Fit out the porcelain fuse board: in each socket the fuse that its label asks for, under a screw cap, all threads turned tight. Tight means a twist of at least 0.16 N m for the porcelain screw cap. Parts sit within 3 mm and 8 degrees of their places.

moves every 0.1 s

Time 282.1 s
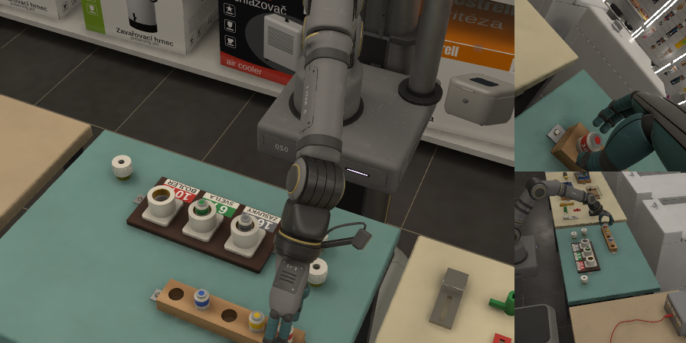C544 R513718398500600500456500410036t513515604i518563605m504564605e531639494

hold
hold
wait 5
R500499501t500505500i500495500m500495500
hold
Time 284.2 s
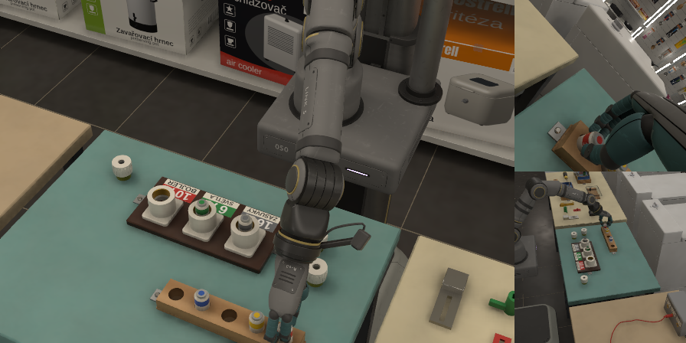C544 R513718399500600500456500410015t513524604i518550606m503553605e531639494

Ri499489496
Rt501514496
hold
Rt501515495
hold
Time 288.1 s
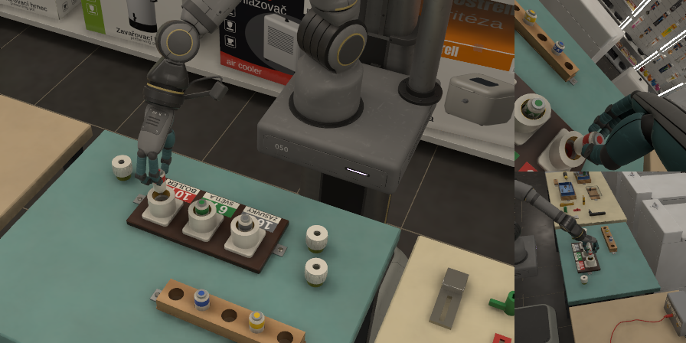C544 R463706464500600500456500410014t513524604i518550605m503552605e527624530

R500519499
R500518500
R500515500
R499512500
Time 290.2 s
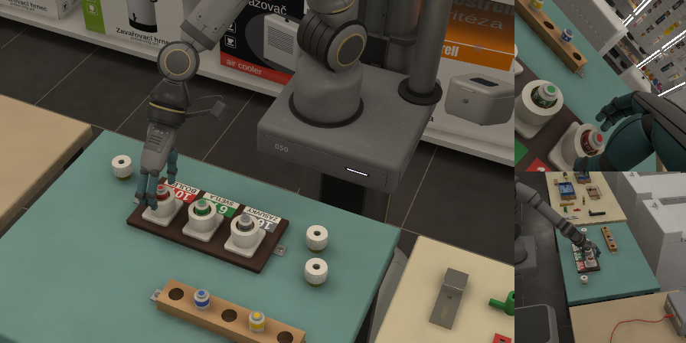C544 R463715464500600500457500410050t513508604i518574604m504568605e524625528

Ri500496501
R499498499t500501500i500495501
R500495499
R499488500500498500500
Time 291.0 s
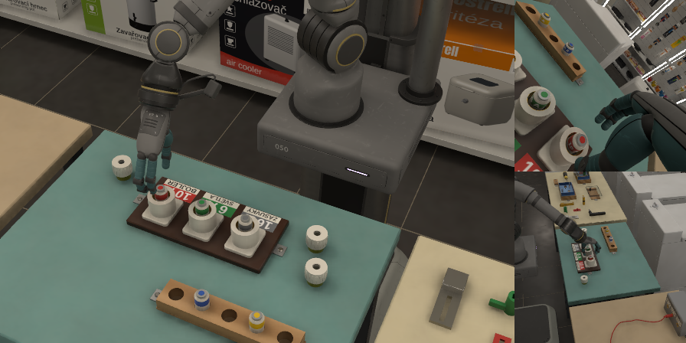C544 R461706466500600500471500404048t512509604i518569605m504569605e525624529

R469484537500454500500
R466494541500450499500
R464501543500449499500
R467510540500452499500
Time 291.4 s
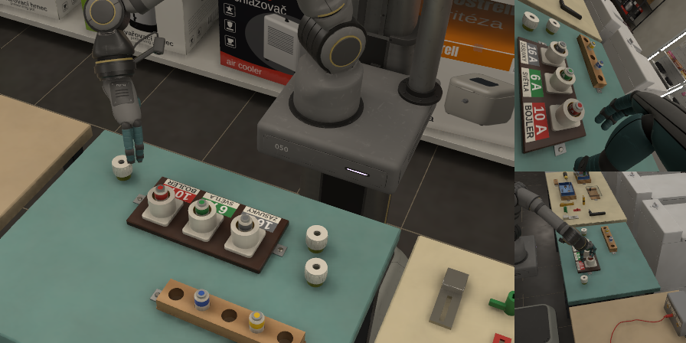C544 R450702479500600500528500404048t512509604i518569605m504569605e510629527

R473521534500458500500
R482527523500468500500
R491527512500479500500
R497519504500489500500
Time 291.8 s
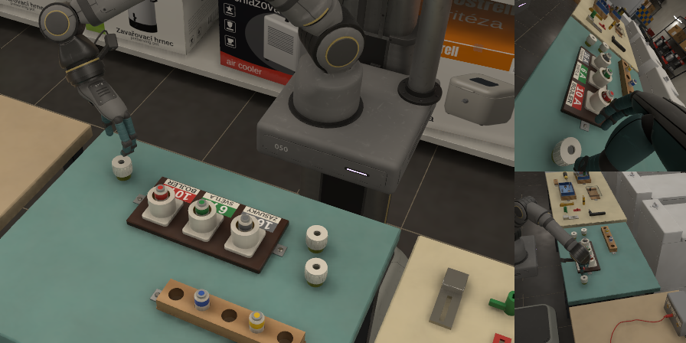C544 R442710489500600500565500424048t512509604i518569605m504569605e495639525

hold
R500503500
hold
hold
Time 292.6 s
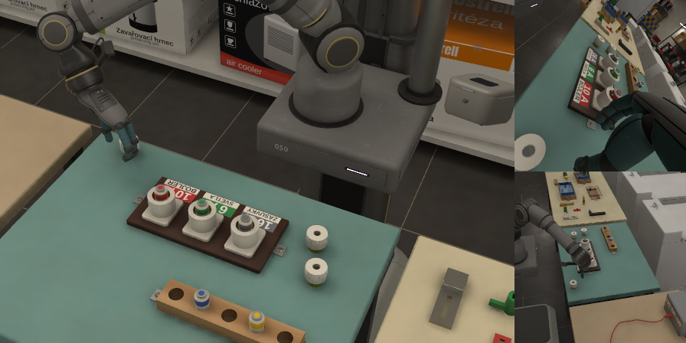C544 R442712489500600500568500427048t512509604i518569605m504569605e494641525

hold
hold
hold
R500500508
R501501518
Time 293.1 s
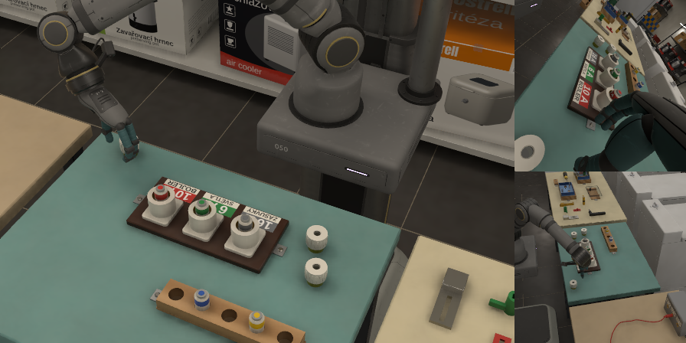C544 R443712489500600500568500427048t512509604i518569605m504569605e494640525

R502501532
R502504540
R502515535
R501527524
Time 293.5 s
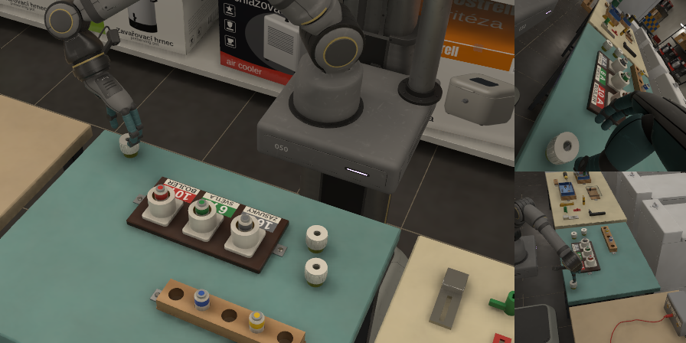C544 R443713500500600500568500427048t512509604i518569605m504569605e495639529

R501530511
R500524504
R500513500
R500506500
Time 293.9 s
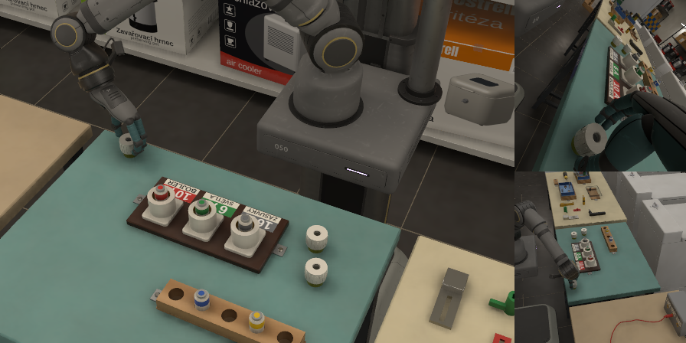C544 R443723504500600500568500427048t512509604i518569605m504569605e492641529

hold
hold
hold
Rt500503500i500497500m500497500
R500499499t500505500i500495500m500495500
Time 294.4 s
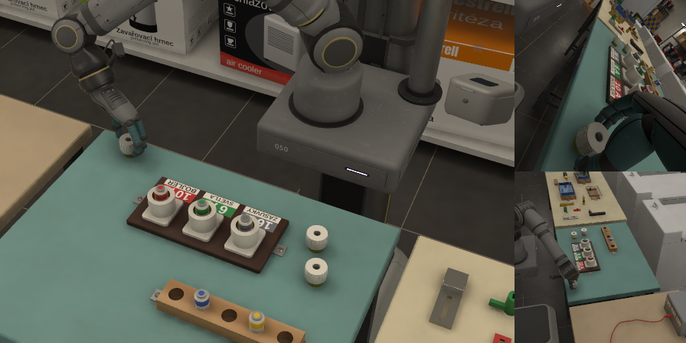C544 R443723504500600500568500427045t512510604i518568605m504568605e492641529

Ri500495500
Rt500504500i500495500m500495500
Rt500504500i500495500m500495500
Rt500504500i500496500m500495500
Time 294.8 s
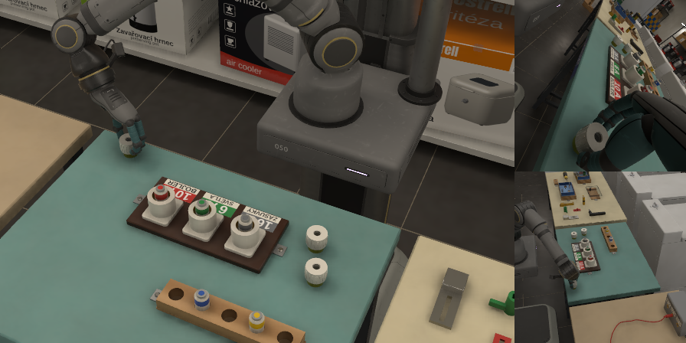C544 R443723504500600500568500427034t513515604i518562605m504562605e492641529

Rt500504500i500496500m500495500
Rt500504500i500496500m500495500
Rt500499500i500501500m500495500
Rt500504500i500498500m500499500
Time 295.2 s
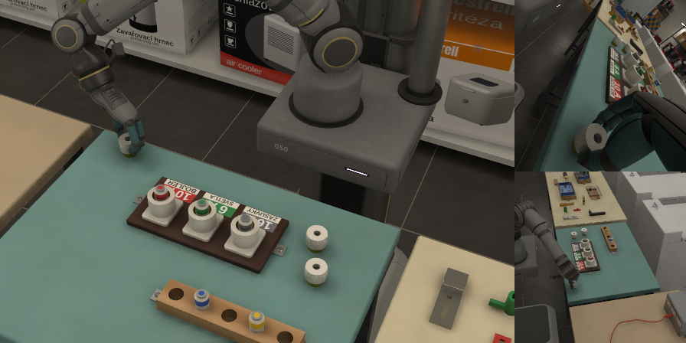C544 R443723504500600500568500427030t513516605i518560605m504557606e492641529

Rt501513498i500493499m500498499
Rt502521495i500488497m500496498
R500499500m500494498
R500492500500499500500t502520494i499486496m500492497
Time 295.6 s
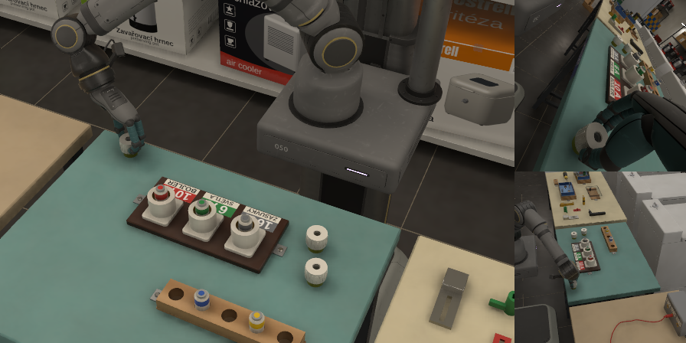C544 R443723504500600500568500427027t513519605i518559605m504558605e492641529

R500481499500497500500
R501465497500489500500t502520494
R503453493500481500500
R509449481500471500500t502521494i499485496m500492498
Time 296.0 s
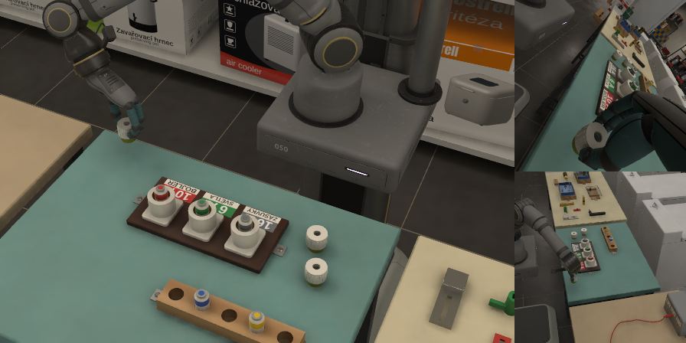C544 R444711503500600500578500437026t513519604i518559605m504558605e494639529

R515453468500463500500t502522494
R522467454500457500500
R526481445501455499500
R528492441501454499500
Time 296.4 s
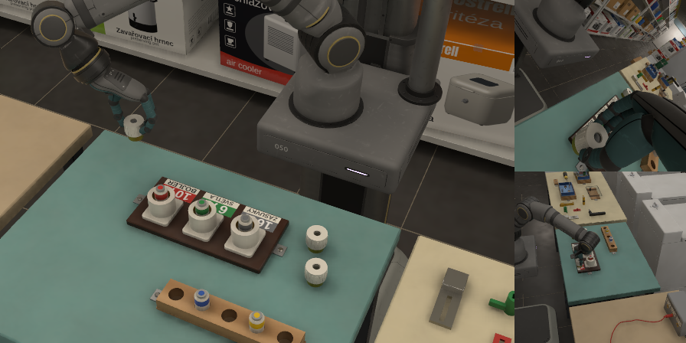C544 R451700487500600500599500483026t513519605i517559605m503557605e495640522

R529497440500456500500
R528501442500462500500
R525503448499469500500
R518509463500478500500
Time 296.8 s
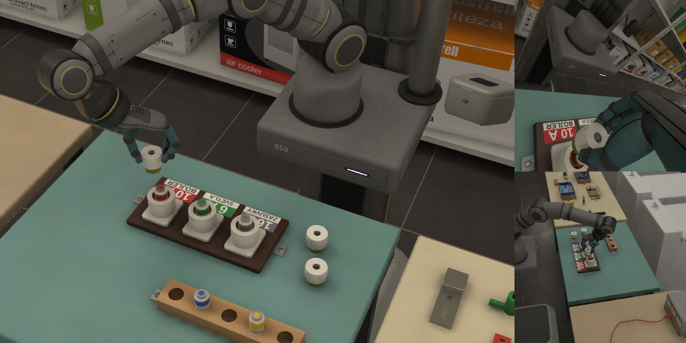C544 R461700468500600500596500528026t513519605i517559605m503557605e495646509

R510513479500487500500
R504512492500494500500t501522493i500485496
hold
hold
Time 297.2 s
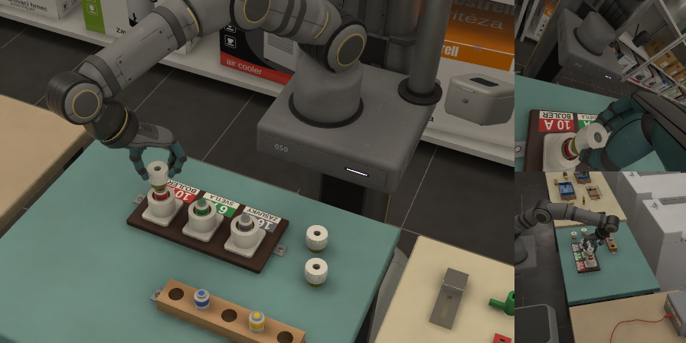C544 R462704464500600500593500536026t512519605i517559605m503557605e495649505

hold
R500499500
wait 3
R500499501
hold
hold
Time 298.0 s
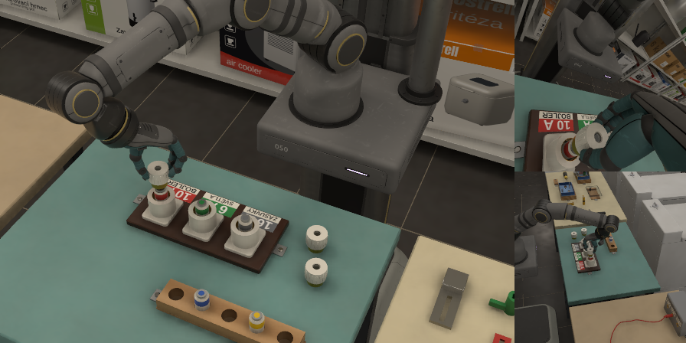C544 R462704465500600500593500536026t512519604i518559605m503557606e495649506

hold
R500506499
R500512499
R500517499
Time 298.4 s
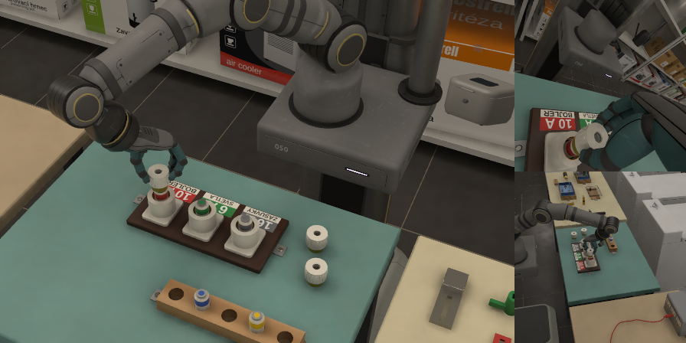C544 R462706464500600500593500536026t512519604i518559605m503557606e495649506

R499517500
R499514500
R500511500
R500506500
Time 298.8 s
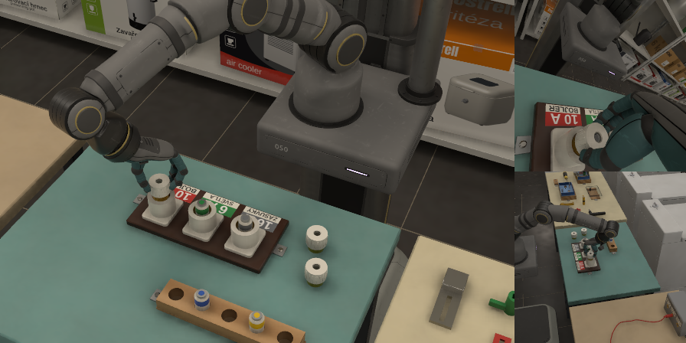C544 R462711464500600500593500535026t512519604i518559605m503557606e494650505

hold
hold
R500502500500506500500
R500502500500515500500
R500502500500528500500
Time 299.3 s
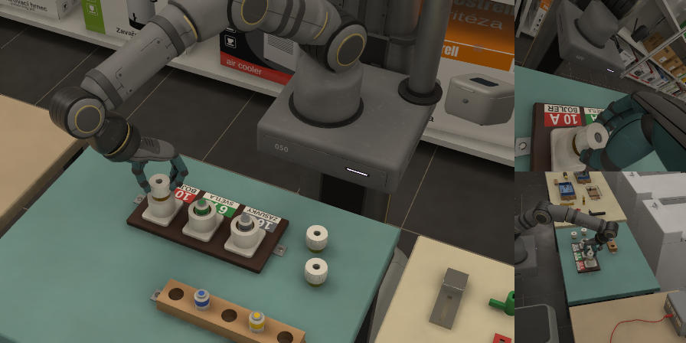C544 R462711464500600500596500530026t511519604i518558605m503557605e494650506

R500501500500540500500e504485515
R500502500500552500500
R500501499500560500500
R500501499500564500500
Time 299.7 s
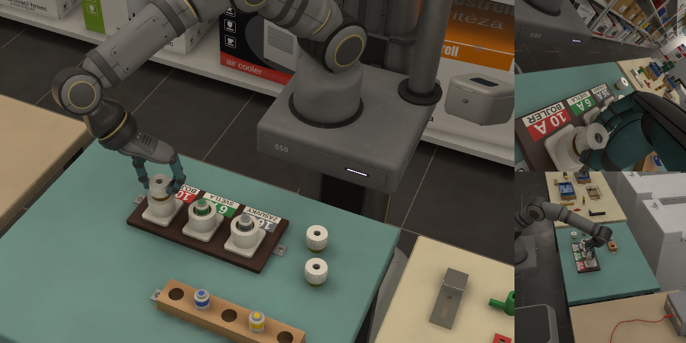C544 R463711464500600500597500475026t511519604i518558605m503557605e497643512

R500501499500565500500
R499501500499565500500t504522494m501492497
R499501500499566500500
R499502500499566500500
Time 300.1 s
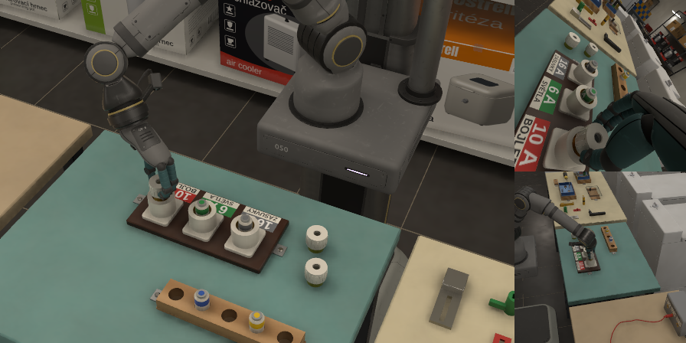C544 R463711464499600500560500420026t511519604i518558605m504557605e507632521

R500502500500566500500
R500502500500565499500
R500502500500563499500
R500502501500553500500t505523493
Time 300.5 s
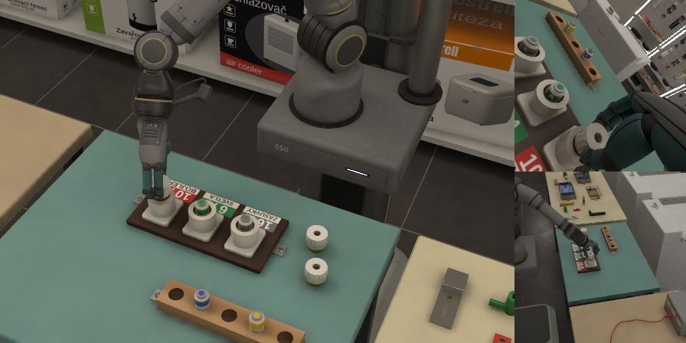C544 R462711464500600500486500401026t511519604i518558605m504557605e522625527

R500502501500542500500
R500502500500533500500
R500501500500530500500
R500501500500529500500
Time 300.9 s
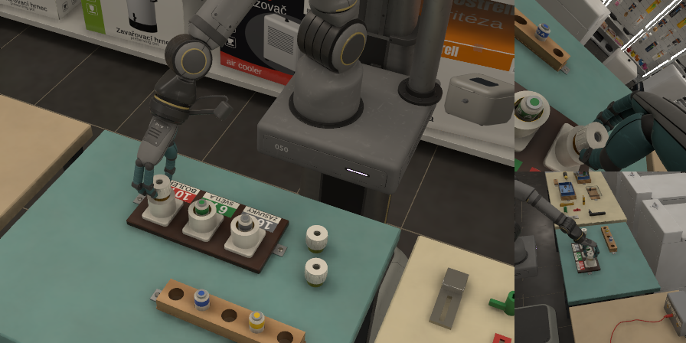C544 R462711464500600500436500423026t513519604i518559605m504557605e528624529

R501502499500528500500
R500502499500528500500
R500502499500528500500
R500501500501530500500
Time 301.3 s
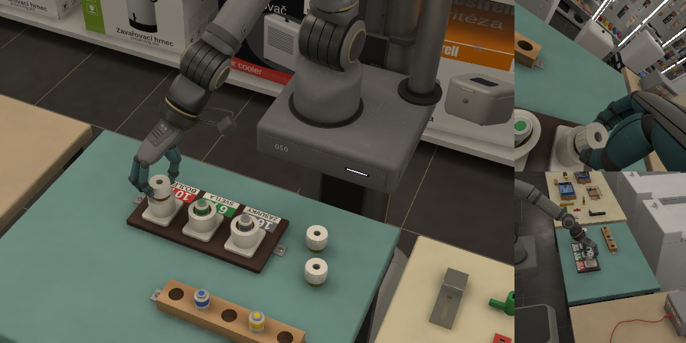C544 R462712464501600499415500448026t512519604i518559605m504558605e529624528

R500501500501540500500
R499501499501551501500
R499501499501561501500
R499501499501564501500
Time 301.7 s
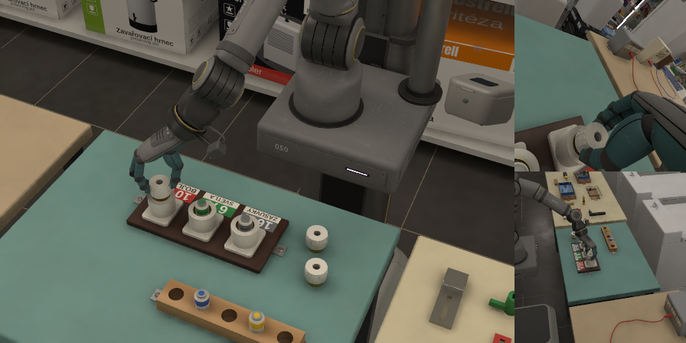C544 R462712464501600500400501500026t512519604i518559605m504557605e528625522

R499501500501565501500
R499501500501565501500
R499501500501566500500
R499501500500566500500
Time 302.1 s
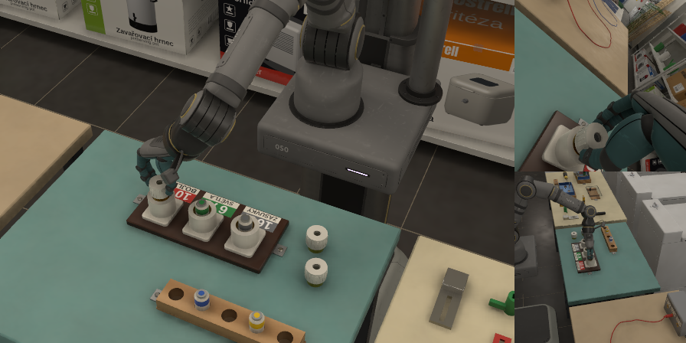C544 R462712464500600500429500570026t512519604i518558605m504557605e524632506

R499501500500566500500
R499501500501564500500
R499501500501559499500
R499501500501552499500
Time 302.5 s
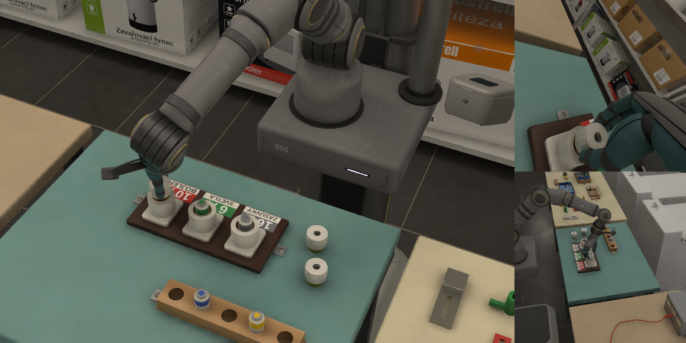C544 R462712464500600500497500600026t512519604i518558605m504557605e516643495

R499501500500541500500
R499501500500529500500
R499501500500517500500t506522493m500491497
hold
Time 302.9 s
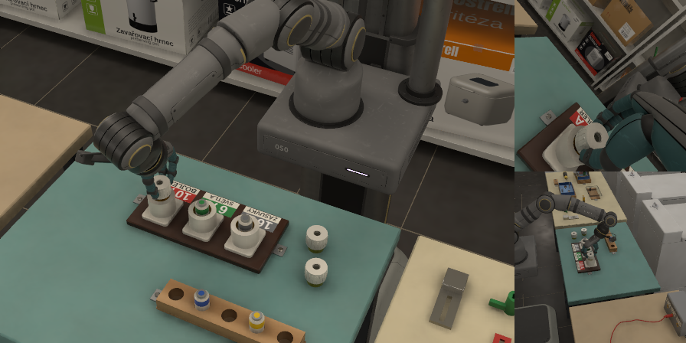C544 R462712464500600500536500593026t512519604i518558605m504557605e510649492

hold
hold
Rt503518496i499488497m500493498
R499501500500498500500t501507499i500495499m500497499
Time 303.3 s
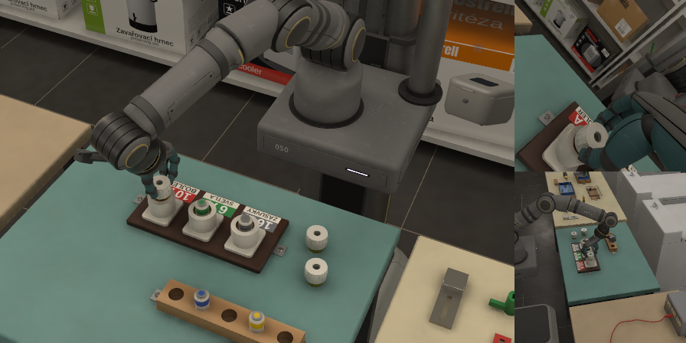C544 R462712464500600500538500592026t513519604i518559605m504557605e510649492

R499501500500496500500t500499500i500501500m500501500
R499501500500492499500t500499500
R498501500500485499500t500499500i500502500m500502500
R499500500500477500500t500498500i500502500m500502500
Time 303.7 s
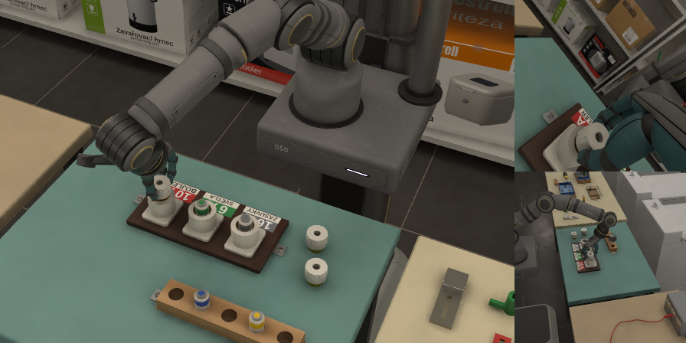C544 R462712464500600500527500596031t513517605i518561606m504560605e511648492

R499499500500466500500t500495500i500505500m500506500
R500499500500455500500t500494500i500506500m500508500
R500499500500445500500t500496500i500504500m500506500
R500499500500438500500
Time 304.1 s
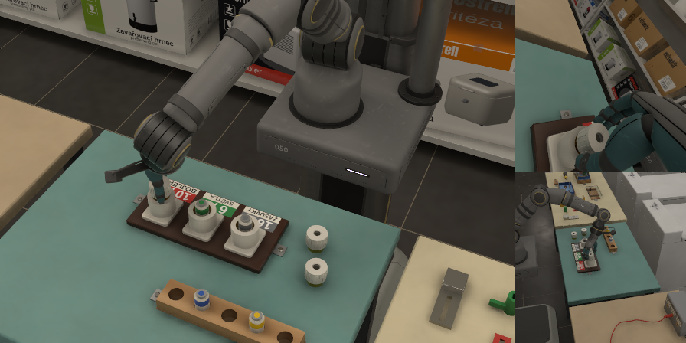C544 R462712464500600500482500598042t513512605i518566606m504567605e518641496

R500498500500434501500
R500498499500432500500
R501499499500431500500
R500500500500431500500
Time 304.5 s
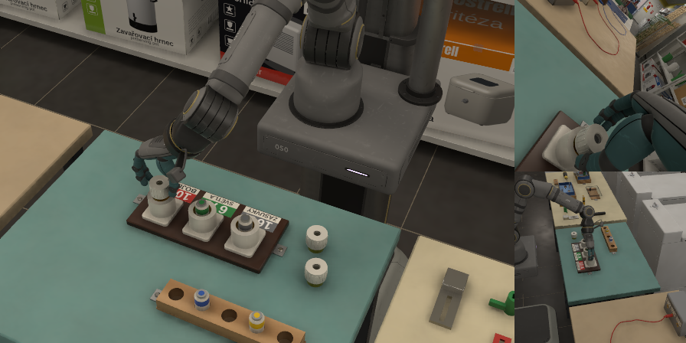C544 R462712464500600500411500546042t513512605i518566606m504567605e526630509

R501500500500432500500
R501500500500434500500
R501500499500444500500
R500500499499456500500
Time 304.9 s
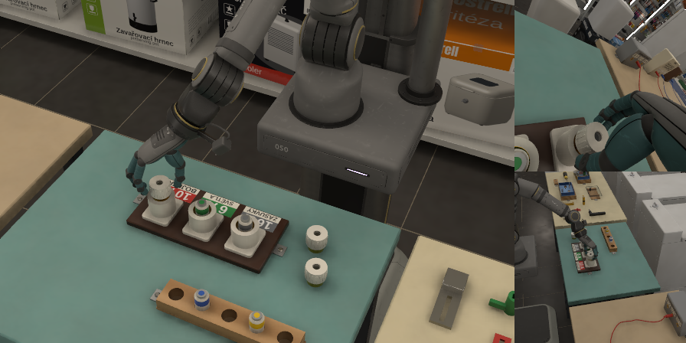C544 R463712464500600501404500473042t513512605i518566606m504567605e529624524

R500500499499464500500
R499500500499468500500
R499500500500469500500
R498499501500471500500
